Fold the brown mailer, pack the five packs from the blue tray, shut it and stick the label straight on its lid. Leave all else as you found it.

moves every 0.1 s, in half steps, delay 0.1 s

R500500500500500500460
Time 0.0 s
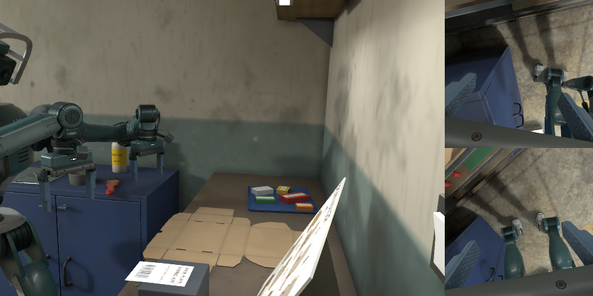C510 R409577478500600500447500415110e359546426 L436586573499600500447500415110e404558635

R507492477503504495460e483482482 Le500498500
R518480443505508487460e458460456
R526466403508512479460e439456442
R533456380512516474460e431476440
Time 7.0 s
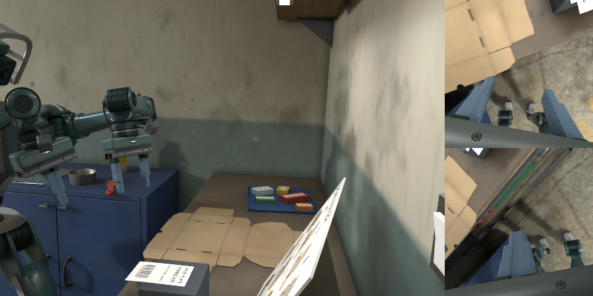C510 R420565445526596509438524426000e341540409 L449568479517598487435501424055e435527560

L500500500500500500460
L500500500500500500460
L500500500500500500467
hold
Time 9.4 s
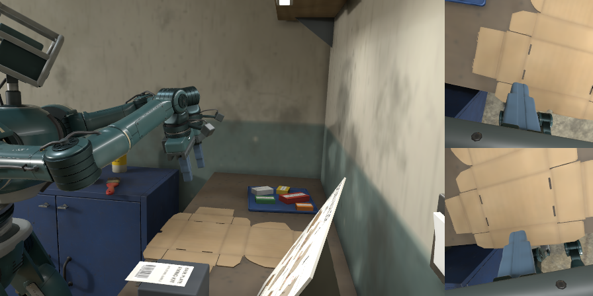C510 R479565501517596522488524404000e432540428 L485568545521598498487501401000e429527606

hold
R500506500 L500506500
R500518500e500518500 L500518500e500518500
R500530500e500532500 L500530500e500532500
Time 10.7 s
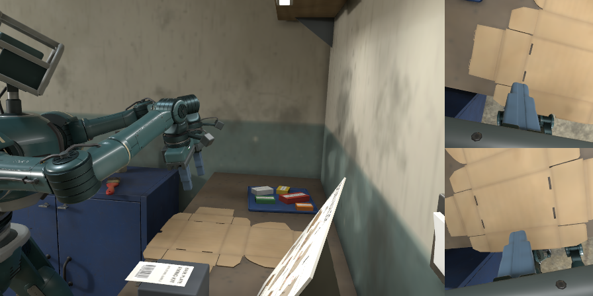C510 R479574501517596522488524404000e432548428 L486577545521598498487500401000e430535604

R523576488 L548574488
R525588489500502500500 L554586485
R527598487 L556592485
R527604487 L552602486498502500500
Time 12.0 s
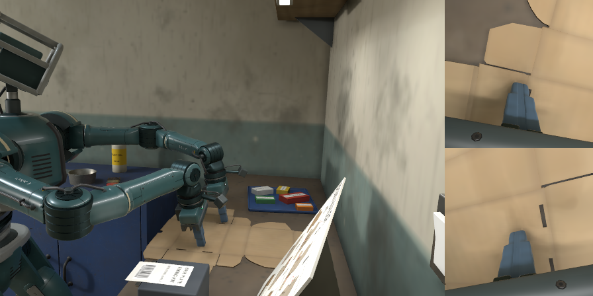C510 R489609497518596523488525404000e431564427 L504610540521598497487500401000e437551592

R485514521499502504500 L488518520500502502500
R476514536499502504500 L480518535
R470514545 L474518544502502502500
R469514549500502502500 L474518548
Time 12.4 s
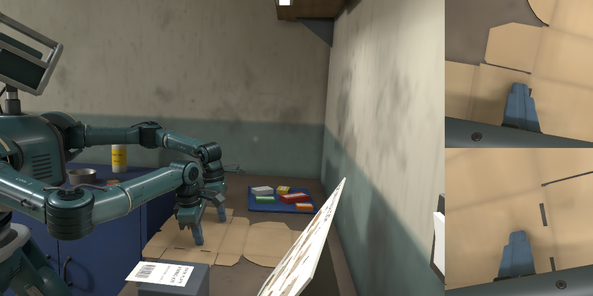C510 R486609501518596522486524404000e432564429 L501610544522597496485499401000e435551599

R470514547 L474518546503502505500
R469514549 L476518548
R469514549502502502500 L476518548501502504500
R469514549 L474518548
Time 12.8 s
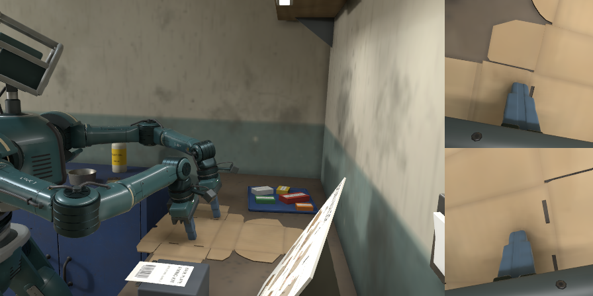C510 R480609509519596521485524404000e433564432 L497610551522598496484499401000e431551608

R470514547 L474518548504502503500
R470514547501502504500 L474518546504502503500
R470514547 L474518548
R470514547 L476518546501502504500
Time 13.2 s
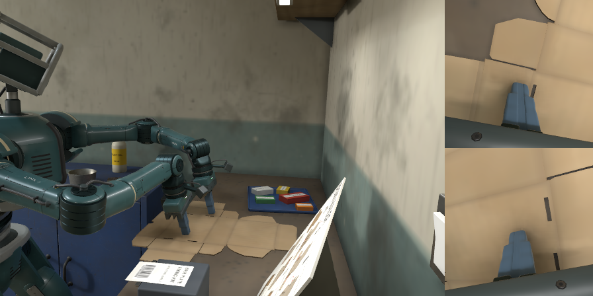C510 R475609517519596521483524405000e435565437 L492610559522597496482500402000e426551616

R472514543 L477518542
R482514529 L486518530
L492518517
R496514507500500502500
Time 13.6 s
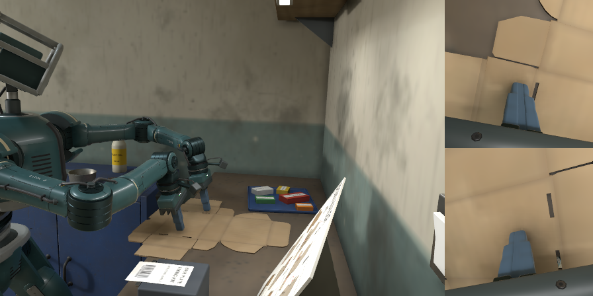C510 R471609523519596521483524405000e436565440 L489610565522597495481499402000e423551621

hold
hold
R498490498502502502500 L492498507
R501466484505508507500 L485482503
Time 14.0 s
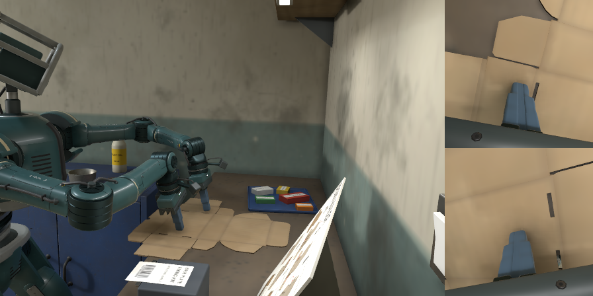C510 R471609523519596521482524405000e436565441 L488610565521598495481499402000e423551621

R519448459522534523500 L466476485
R535448442539560537500 L448478465e495478505
R544466436543566540500 L445490462e498482502
R542486446536556534500 L454498468e500490498
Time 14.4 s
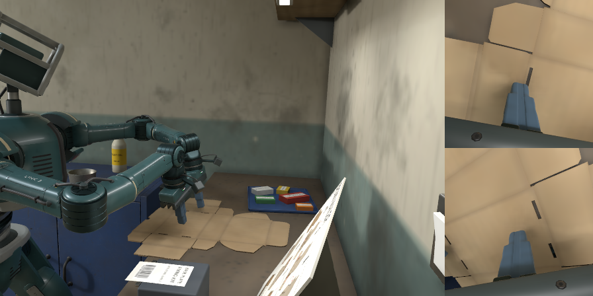C510 R476599515509594534451534420000e432565431 L481606561521598496482500402000e422547622

R539496453530548531500 L459500473500502500500e500496500
R539498453528546530500 L459500473e500500500
R539498451529546529500 L459500471
R539498451529548529500 L458502469
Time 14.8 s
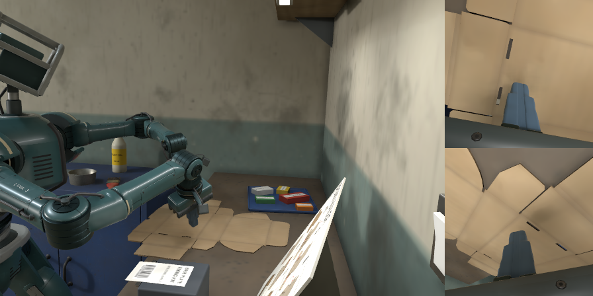C510 R484598504503585552419533451000e428570424 L472606555521598496481500402000e422547621

R541498451531548529500 L456500468
R541500449533550529500 L454500468
R551508443537560536500 L441500459
R557518441542566542500 L431504451
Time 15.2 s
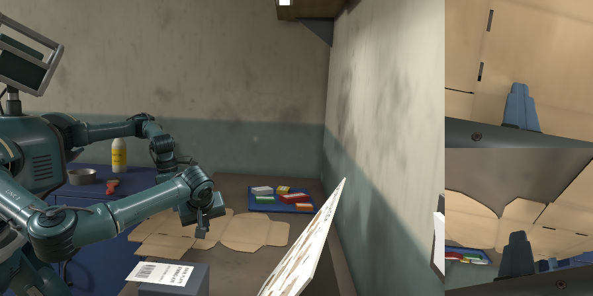C510 R493598494507572569402518490000e424574419 L462606548521598496481500402000e424546619

R547536461529548529500 L436518454
R527548487512520511500 L450536465
R513534505 L471546482
R505514507 L491544494
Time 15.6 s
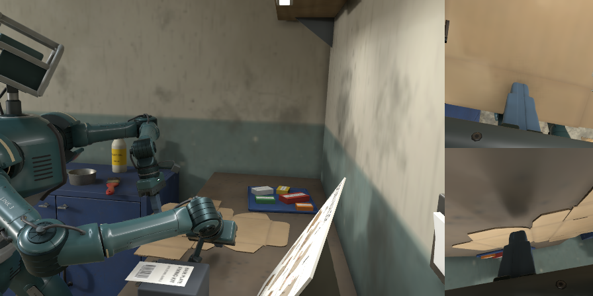C510 R502605488515561578402499519000e423579420 L450611539521598496481500402000e427549615

R505502524507500497500 L498530500
R509502547515500495500 L500512500
R512504568524500495500
R515504577528500494500
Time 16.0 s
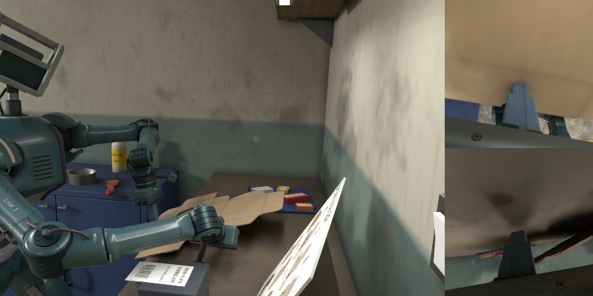C510 R503606494516555582402500519000e424583424 L450616538521598496481500402000e427551614

R515504575526500493500
R512502558520500494500 L502498500500500500540
R504512540512500501500 L502484500499500494540
R500514520 L506468499497500485540
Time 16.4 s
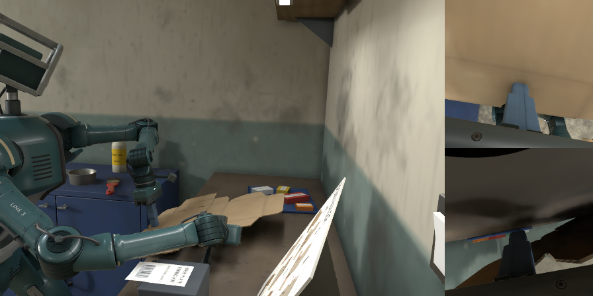C510 R506605507519540590402501520000e425587431 L450615538521598496481500402005e427550614

L516452491495500476540
L530446482494500472540
L553458472492500468535
L571476462491500463500
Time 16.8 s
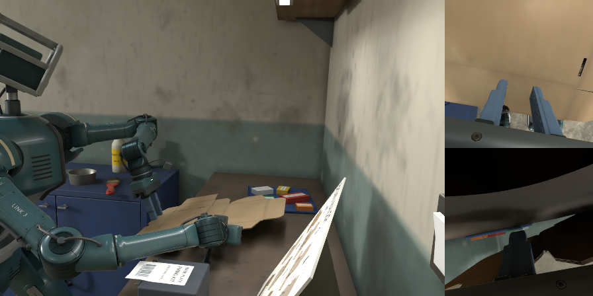C510 R506605508519539590402501520000e425587431 L454605536539592493481500402041e427546614

L580490458491500463500e517500467
L580498458491500463500
L573516464491500463500
L557536471492500468500
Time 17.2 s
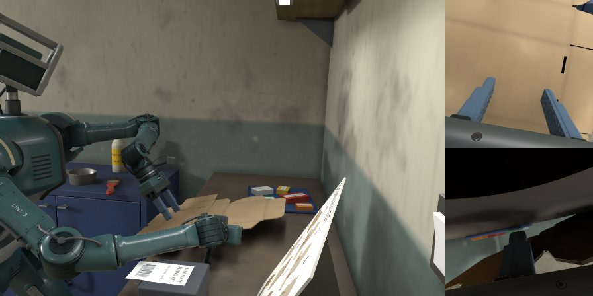C510 R506605508519539590402501520000e425587432 L470603528562578488481500402062e431549608

L536546483493500474500
L520546492494500478500
L509534496
L504528499
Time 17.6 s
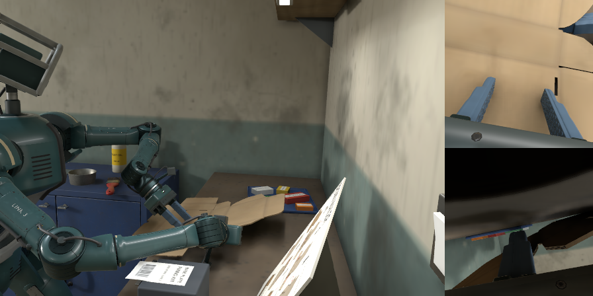C510 R506605508519539590402501520000e425587432 L476609524576563485481500402062e432555605

R498512510502498502500
hold
hold
hold
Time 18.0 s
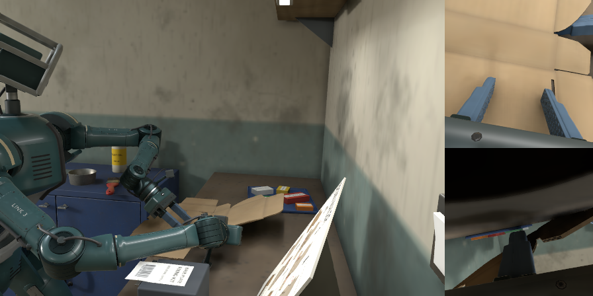C510 R506605508519539590402502520000e425587432 L476609524577562485481500402062e432556605

R496512511e504488493 L499522504501500506500
Re508472483
Re508464481
Re510458482
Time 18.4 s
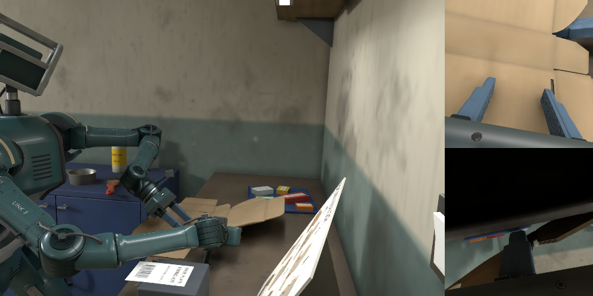C510 R505607509518539590402500520000e426583429 L477609524577562485480500402062e432556605

Re511458486
Re512460490
Re510460492
Re511458494
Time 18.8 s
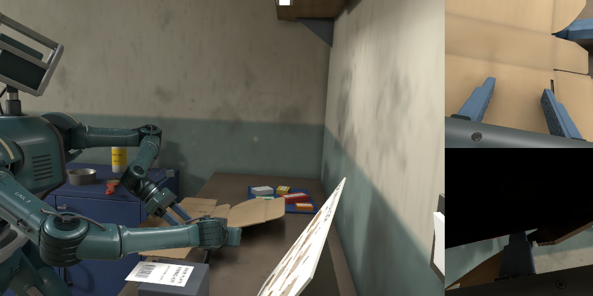C510 R505606509518539590402500519000e428574426 L477609524577562485480500402062e432555605

Re513462499
R502500502e510462500
Re510462502
Re509462504
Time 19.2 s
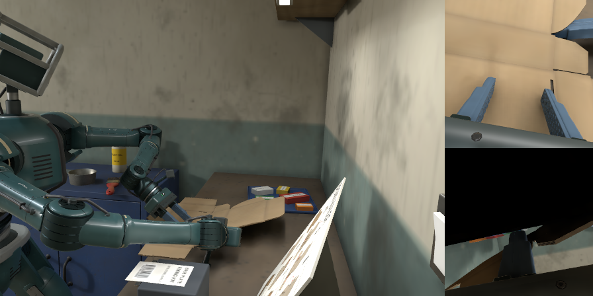C510 R505606509518539590402500520000e430566426 L477609524577562485480500402062e432556605

Re512464509
Re509470508
hold
hold
